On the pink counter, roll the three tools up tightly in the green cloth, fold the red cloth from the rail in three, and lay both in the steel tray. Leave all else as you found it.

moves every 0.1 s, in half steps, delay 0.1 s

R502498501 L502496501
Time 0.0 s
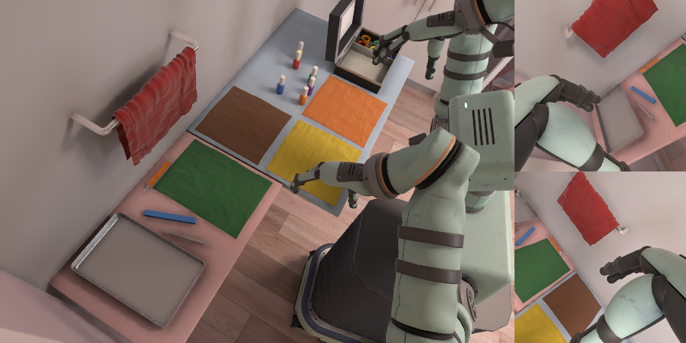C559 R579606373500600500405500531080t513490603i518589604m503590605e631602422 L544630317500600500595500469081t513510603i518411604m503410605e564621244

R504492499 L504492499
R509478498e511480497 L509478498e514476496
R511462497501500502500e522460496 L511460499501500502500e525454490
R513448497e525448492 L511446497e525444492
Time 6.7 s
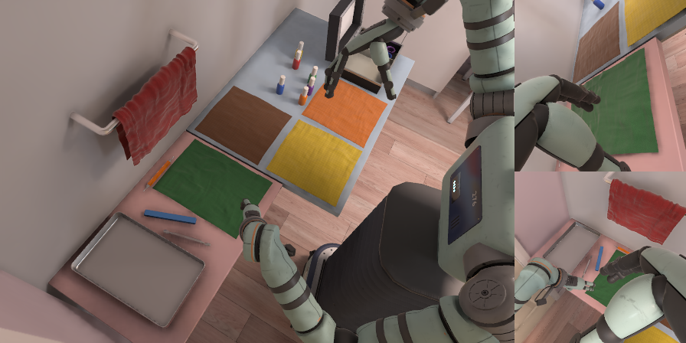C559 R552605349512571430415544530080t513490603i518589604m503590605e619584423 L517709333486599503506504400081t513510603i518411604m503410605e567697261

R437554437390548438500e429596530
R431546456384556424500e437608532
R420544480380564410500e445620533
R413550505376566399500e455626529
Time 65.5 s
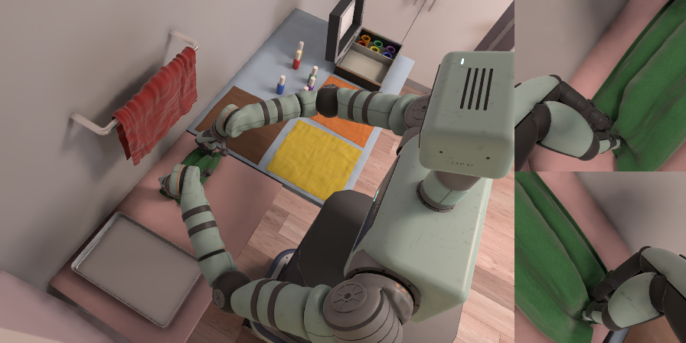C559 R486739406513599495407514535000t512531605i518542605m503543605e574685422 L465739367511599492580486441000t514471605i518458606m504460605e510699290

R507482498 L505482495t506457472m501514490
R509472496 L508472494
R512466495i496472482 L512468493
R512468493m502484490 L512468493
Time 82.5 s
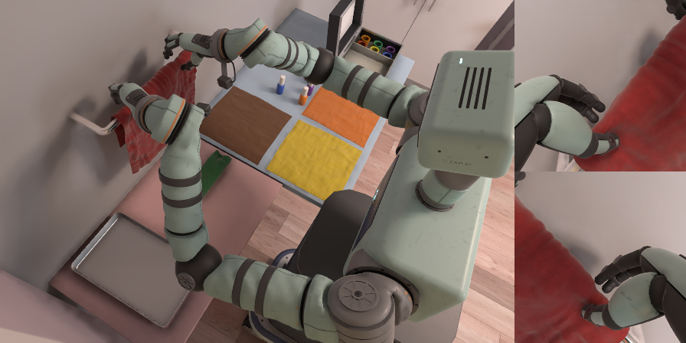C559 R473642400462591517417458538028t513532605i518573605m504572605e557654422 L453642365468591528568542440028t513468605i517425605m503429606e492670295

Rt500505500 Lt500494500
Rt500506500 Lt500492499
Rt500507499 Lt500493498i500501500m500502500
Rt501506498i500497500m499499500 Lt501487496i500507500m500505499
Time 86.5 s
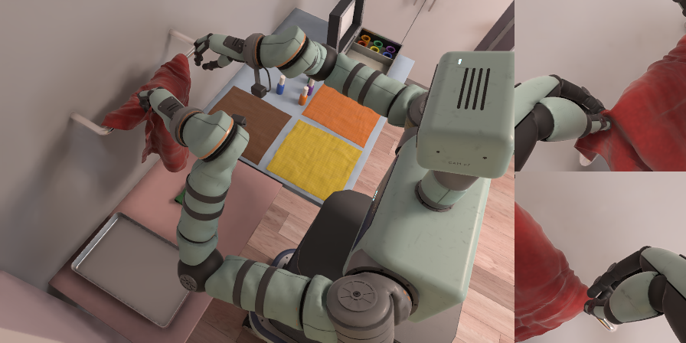C559 R488635392453586521421449535003t513538604i518552606m504555605e559653424 L469634357461586534564552444000t515450601i518439605m503443604e493673296

Ri500493500m500495500 L502500501
R501498498500500500500i500493499m500495500 L501498498500500500500
R502496499m500495500 L502496499
Ri500496499m500495500
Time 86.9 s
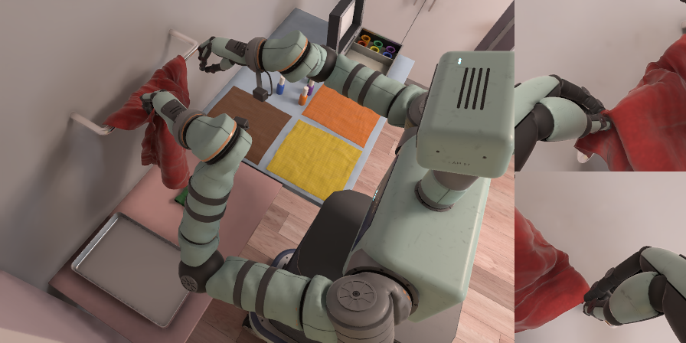C559 R488635392453586521422448535000t513536604i518545606m504549605e559654425 L469635357461586534565552444000t515450601i518439605m503443604e493674295

Rt500501500m500495500
Rt501503499i500497499m500499499
Rt501505499i499496499m500500499
Ri499495498m500500499
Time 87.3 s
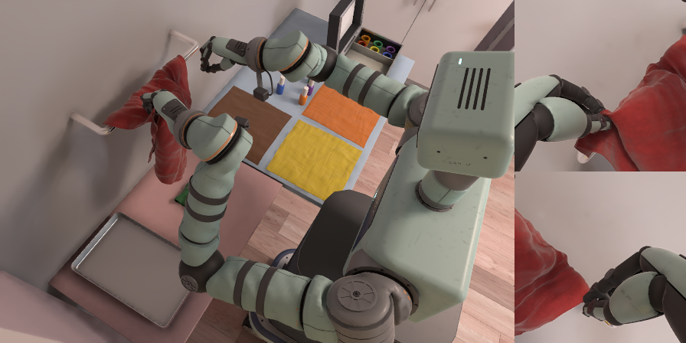C559 R488635392453586521422448535000t512535605i518544606m504544605e559654425 L469635357461586534565552444000t515450601i518439605m503443604e493674296

hold
hold
Ri500496499
hold
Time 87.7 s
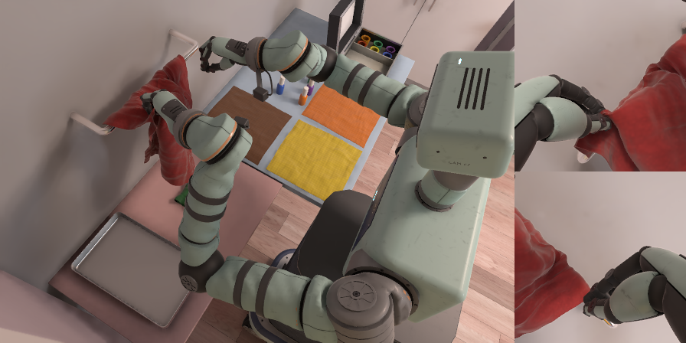C559 R488635392453586521422448535000t512536605i518543606m504545605e559654425 L469635357461586534565552444000t515450601i518439605m503443604e493674296

hold
Rt501505498m500499500
Rt501504498
hold
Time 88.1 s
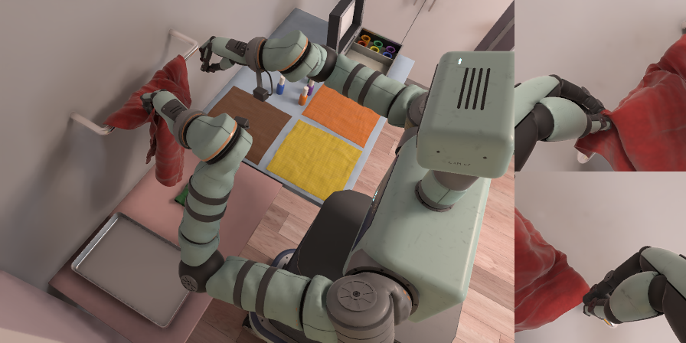C559 R488635392453586521422448535000t512537605i518543606m504545605e559654425 L469635357461586534565552444000t515450601i518439605m503443604e493674296

hold
hold
hold
hold
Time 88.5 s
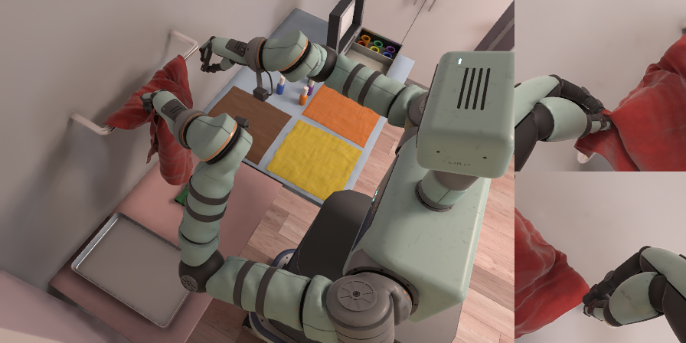C559 R488635392453586521422448535000t512536604i518543606m504544605e559654425 L469635357461586534565552444000t515450601i518439605m503443604e493674296

Rt501504499i500497499
hold
hold
hold
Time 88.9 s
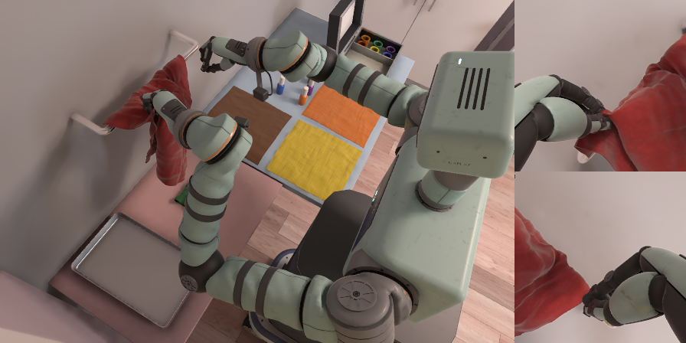C559 R488635392453586521422448535000t512536604i518542606m504544605e559654425 L469635357461586534565552444000t515450601i518439605m503443604e493674296

hold
hold
hold
hold
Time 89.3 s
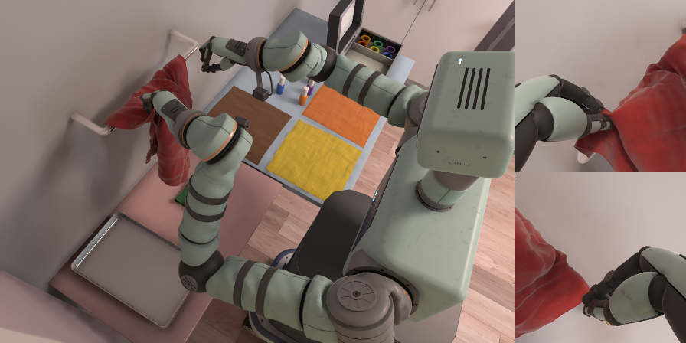C559 R488635392453586521422448535000t512536604i519542606m504544605e559654425 L469635357461586534565552444000t515450601i518439605m503443604e493674296

hold
Rt500504498
hold
hold
hold
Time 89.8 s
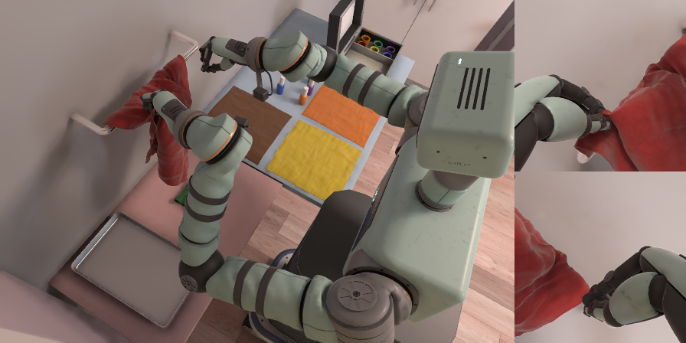C559 R488635392453586521422448535000t512536604i518542606m504544605e559654425 L469635357461586534565552444000t515450601i518439605m503443604e493674296

Rt501504499
hold
Ri500498499
R500496500t501500499i500502500m500503500
R498492501501500498500t500488501i502514502m500513501
R493488502499500498500t500477500i501523502m500521501
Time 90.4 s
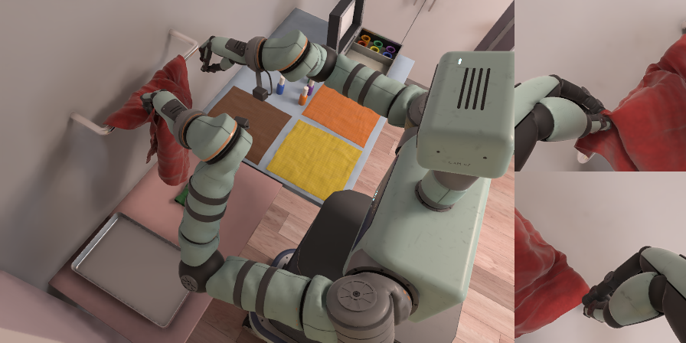C559 R488635392453586521422449535000t512534604i518542605m504545605e559654425 L469635357461586534565552444000t515450601i518439605m503443604e493674296

R488486505497500497500t500477500i500524501m500517500
R486486506499500496500i499515498m500513499
R486484506499500496500t501493500i499509498m500506500
R484486506499500496500
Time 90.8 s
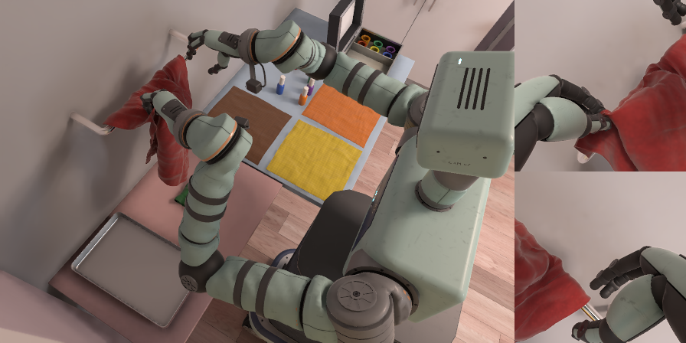C559 R485632394456587520420452536041t512512604i519565606m504566605e558652424 L469635357461586534565552444000t515450601i518439605m503443604e493674296

R483492508497500495500
R483496510i499500499
R482500512499500498500
R482504514499500496500
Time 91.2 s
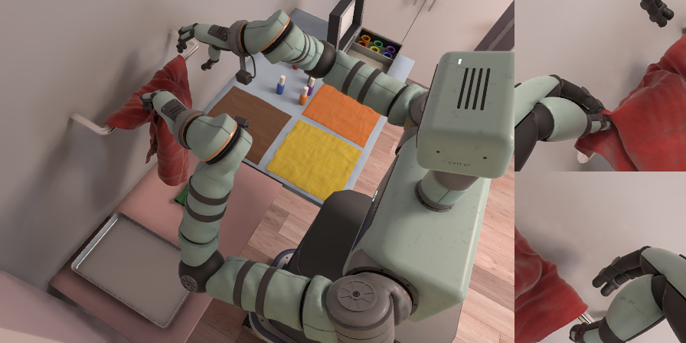C559 R480632396459589519419455537044t512511605i518568605m504568606e557649423 L469635357461586534565552444000t515450601i518439605m503443604e493674296

R480504511499500496500
R483506508499500498500
R488510507
R492514508
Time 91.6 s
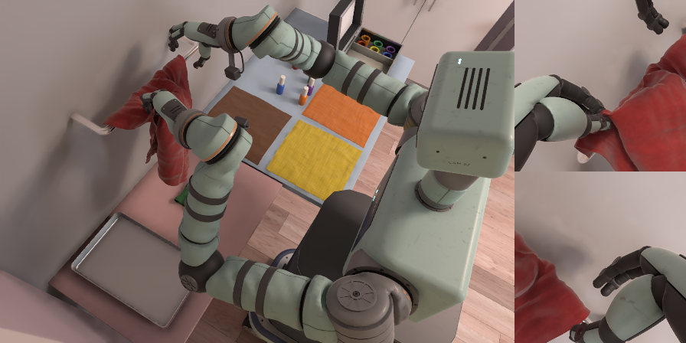C559 R476634398461591518417458537044t512511605i518567605m504568606e556649422 L469635357461586534565552444000t515450601i518439605m503443604e493674296

R494516507500500500500
R495518505
R495520503
R500518500
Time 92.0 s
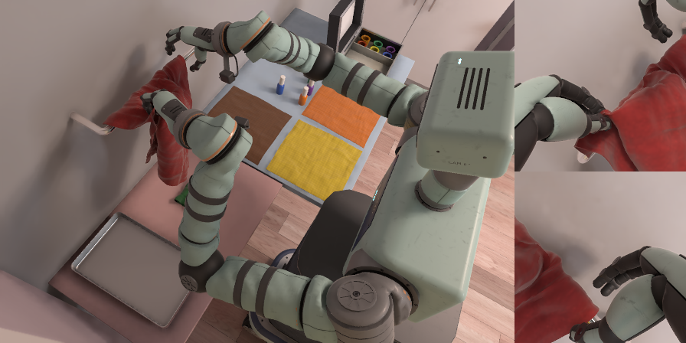C559 R474638400462591518417458537044t512511605i518567605m504568606e556651422 L469635357461586534565552444000t515450601i518439605m503443604e493674296

R505516497
R509514496
R511512497
R512512495 L500496500
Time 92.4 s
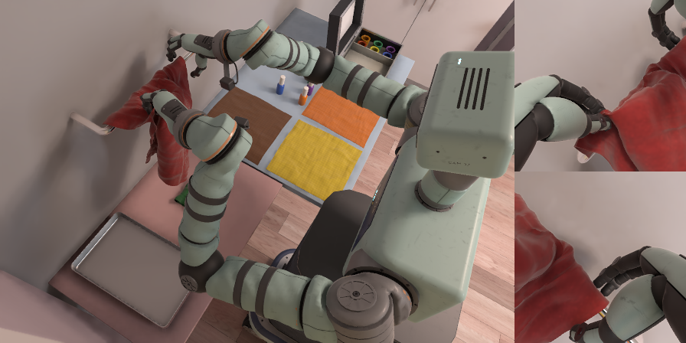C559 R474642400461591518417458537044t512511605i518567605m504568606e558654423 L469635357461586534565552444000t515450601i518439605m503443604e493674296

R510514494 L498496501
R505518495 L493496504498500499500
R503518497i500495500m500497499 L488494505499500498500
R503518497m500497499 L488492507499500498500
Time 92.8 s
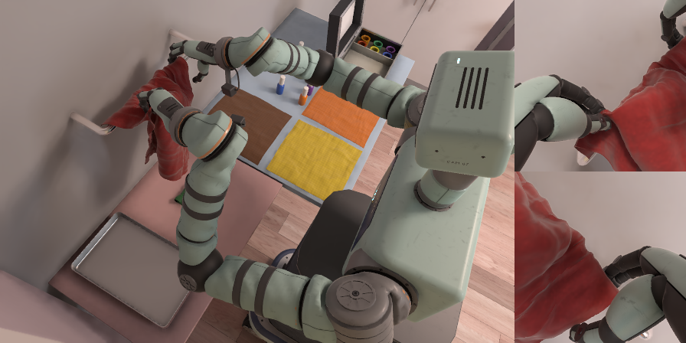C559 R475646399462591518417458537047t512511605i518572605m504570606e559657423 L467635358462586533565551443000t515450601i518439605m503443604e493673295

R501516498i500493501 L488492507
R498516499i500492501 L485494508498500499500
R496518501i500491500 L483494508497500497500
R496514501i500489500 L486494506
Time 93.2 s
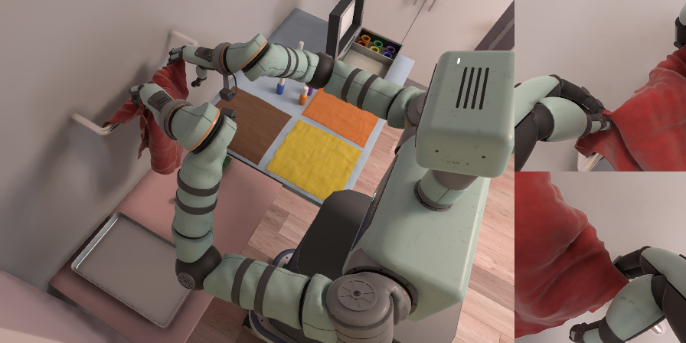C559 R474650400462591518417458538047t513511605i518572605m504567605e559659423 L463634360464587532566548442000t515450601i518439605m503443604e492671296

R498510499 L490494506498500499500
R501508498i501491500 L495494503
L500496500
Ri500491500
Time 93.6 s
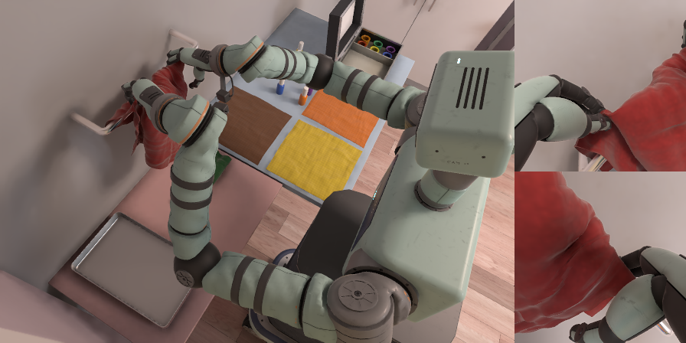C559 R473652401462591518418458538045t513511605i518568605m504567605e560660423 L460634361465588531566547442000t515450601i518439605m503443604e492669296

Ri500492500
hold
hold
hold
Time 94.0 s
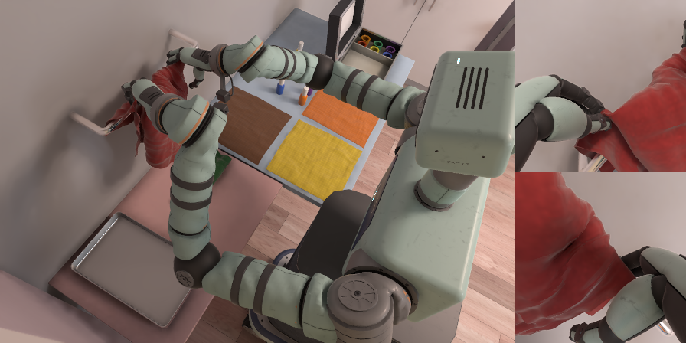C559 R473652401462591517417458538044t513511605i518568605m504567605e560660423 L460634361464588531566547442000t515450601i518439605m503443604e492669296

L507494498
hold
hold
hold
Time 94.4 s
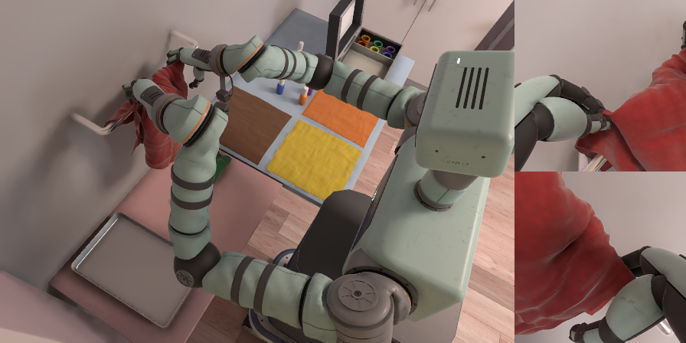C559 R473652401462591517417458538044t513511605i518568605m504567605e560660423 L461634361464588531566547442000t515450601i518439605m503443604e492669297

Ri499492500
hold
hold
hold
hold
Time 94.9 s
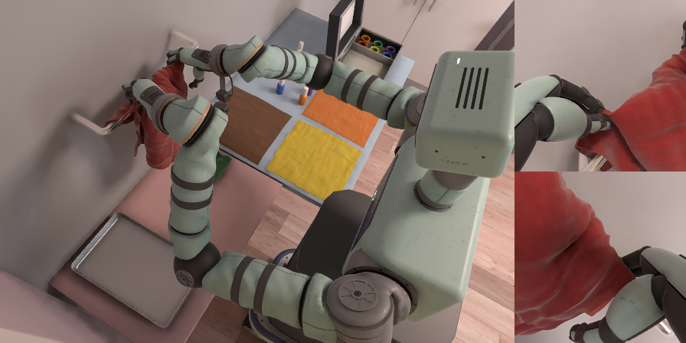C559 R473652401462591517417458538044t513511605i517567605m504567605e560660423 L461634361464588531566547442000t515450601i518439605m503443604e492669297

hold
R501498498
R496492501i501493501
R494480500
R494468498i501498500
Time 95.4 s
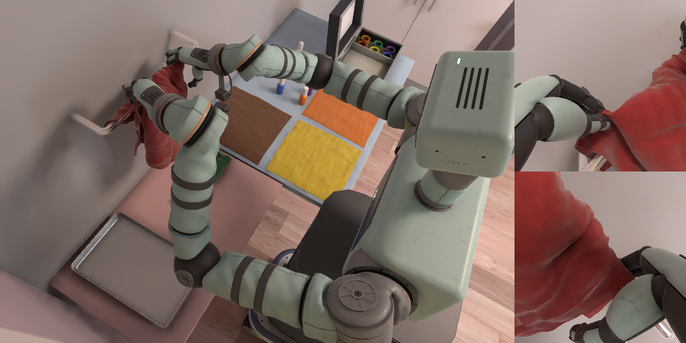C559 R472651401462591517417458538042t513511605i517563605m504567605e559659423 L461634361464588531566547442000t515450601i518439605m503443604e492669297

R499460489i500504500
R503458480i500506499
R503468474i500506500
R502480469
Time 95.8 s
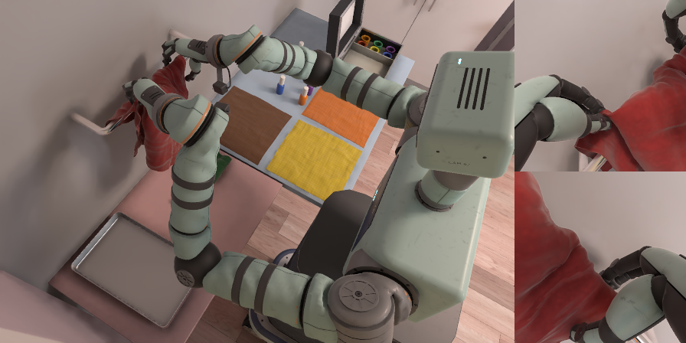C559 R471644399462591518417458537042t513511605i518564606m504567605e556655421 L461634361464588531566547442000t515450601i518439605m503443604e492669297

R506494477
R510506486
R512512495 L502496501
R511514499 L499496502499500498500
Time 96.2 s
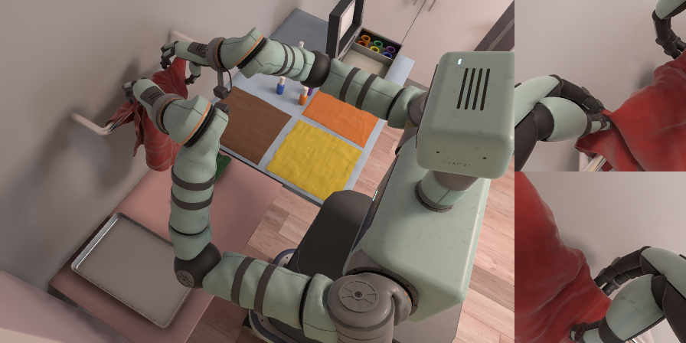C559 R472643394462591518417458537044t513511605i518568606m504567605e555655419 L461634361464588531566547442000t515450601i518439605m503443604e492669297

R510516503i499498499m500499500 L497498503
R507516504i499496499 L495496503
R507516506i499495499m500497500 L495496503498500499500
R507516506i500495500m500499500e511506511 L495496505499500498500
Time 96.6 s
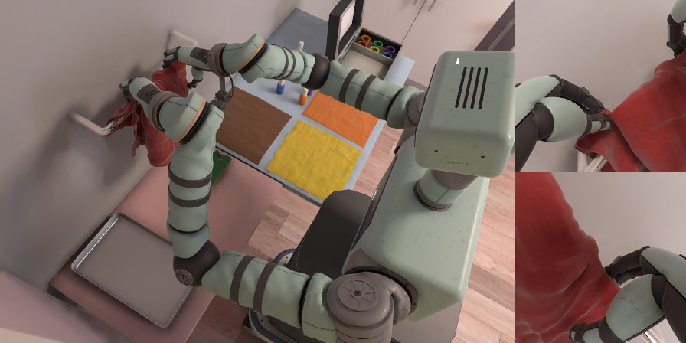C559 R473647395462591518417458537046t513511605i518571605m504569605e556657420 L459634362466589530567546442000t515450601i518439605m503443604e491668297

R504518509i500494500 L492496506499500498500
R502516509i500492500 L492496506499500498500
R502512507 L492498506499500498500
R501508504i500492500 L495496505498500499500
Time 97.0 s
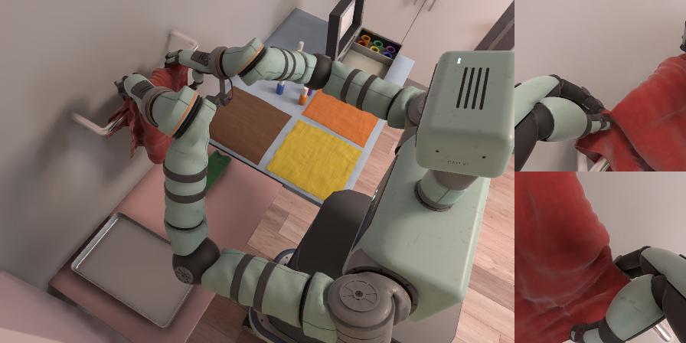C559 R472650397462591518417458537046t513511605i518571605m504567605e558659422 L457634363468590529568543441000t515450601i518439605m503443604e491666298

R501504502 L498496501
R504502499i500493501 L502496499
L505496497500500500500
hold
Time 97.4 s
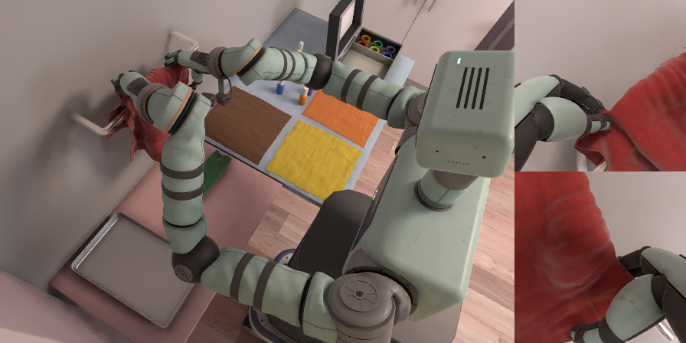C559 R472651398462591518417458537044t513511605i518568605m504567605e558659422 L455634364468590528568543440000t515450601i518439605m503443604e491665298

L504496499
hold
hold
Ri500492500
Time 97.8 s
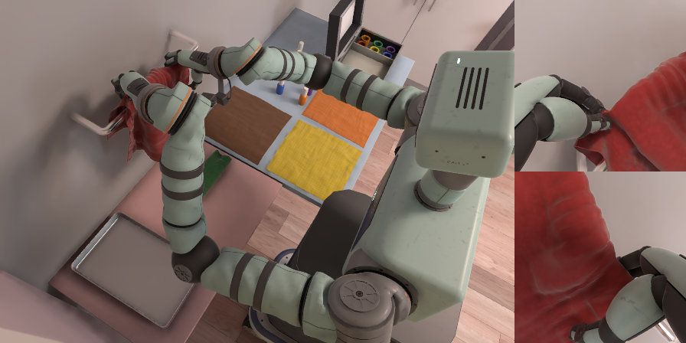C559 R472651398462591518417458538045t513511605i518569605m504567605e558659422 L455634364468591528568542440000t515450601i518439605m503443604e491665298

hold
hold
hold
hold
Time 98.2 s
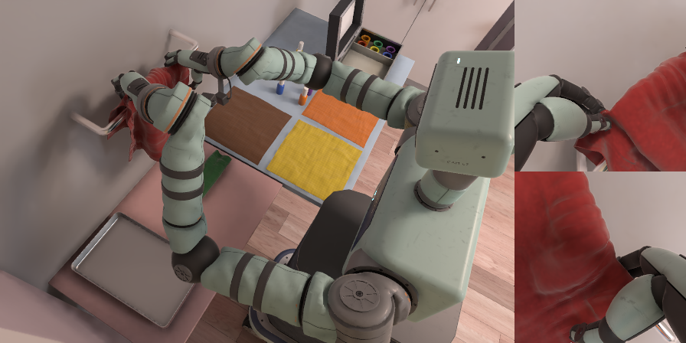C559 R472651398462591518417458538044t513511605i518568605m504567605e558659422 L455634364468591528568542440000t515450601i518439605m503443604e491665298

hold
R500498500t500502500i500496500m500498500
R493490504t500505500i500499500m500495500
R491478504i500501500
